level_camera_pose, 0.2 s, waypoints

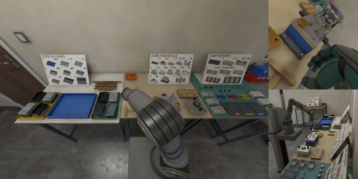R 66 584 338, 0 100 -1, 100 0 5, 21, tips 13 24 104, 20 58 105, 5 57 105. Base. Head 0 48. Camera 675, 0 74 67, 100 0 0
R517646335500600499600500505021t500500500i500500500m500500500 B500500500 E500500

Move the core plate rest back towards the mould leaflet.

R516655334500600500600500505026t499496501i500501501m500501501 E501501
